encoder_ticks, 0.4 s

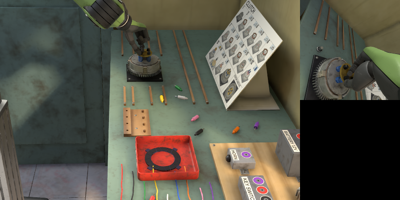R joints -24 48 100 -55 46, 349 -508 108, -12 -35 -93, 91 -41 4, 2, tips 15 34 124, 16 58 125, 6 43 74, -10 40 66. Torso joints 918. Base. Camera -1148 -604 814, 85 3 -53, 5 -100 3
1777,2598,3186,1418,2573,2,15,34,124,16,58,125,6,43,74,-10,40,66,918,0,0,2048

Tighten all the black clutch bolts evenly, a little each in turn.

1879,2540,3155,1202,2778,0,16,42,121,17,49,122,7,43,71,-10,40,62,918,0,0,2048
